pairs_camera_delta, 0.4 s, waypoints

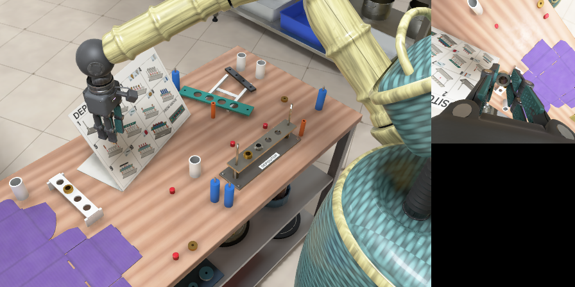R -279 -35 1143, -3 69 73, -34 68 -65, 26. Base. Camera 1106, 2 -69 -72

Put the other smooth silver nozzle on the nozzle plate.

position x=+147 y=-3 z=+25 rotation rx=+0.1 ry=-12.6 rz=-14.4 grip=-26 | base forward=+0 left=+0 turn_left=+0.0
